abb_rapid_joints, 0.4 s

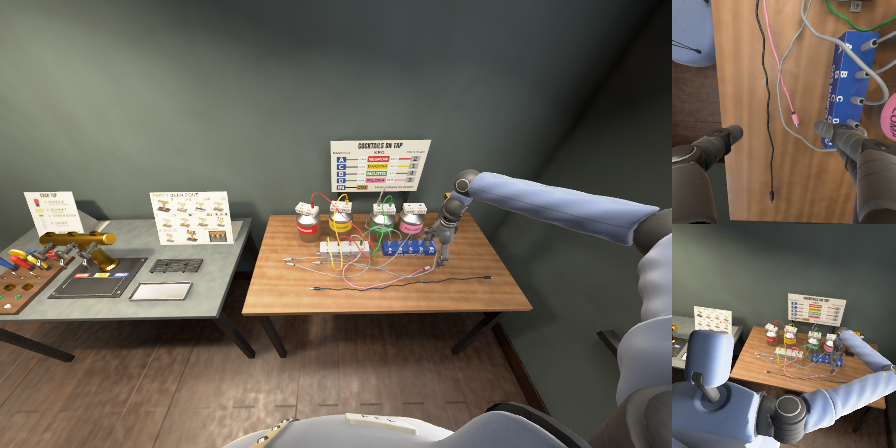R joints 71 59 -87 92 -76 -11 125, 733 -496 185, 1 -1 -100, 100 -7 1, 109, tips 0 -66 176, 15 47 176, -15 84 178. Torso joints 931. Base. Camera 139 -17 971, 71 -5 -70, -8 -100 -1
MoveAbsJ [70.7,59.3,-87.3,91.9,-76.2,-11.1,125.2], vmax, fine, tool0;
g_MoveTo 108.7;
Set_thumb [0.0,-65.7,176.5];
Set_index [15.2,47.1,176.2];
Set_middle [-15.2,83.8,178.2];
Set_torso [931.5];
Set_base [0.0,0.0,0.0];

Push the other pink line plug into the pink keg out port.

MoveAbsJ [76.2,57.2,-96.3,102.4,-74.3,-12.5,135.9], vmax, fine, tool0;
g_MoveTo 86.1;
Set_thumb [0.0,-58.6,176.5];
Set_index [15.2,28.1,160.0];
Set_middle [-15.2,65.2,178.2];
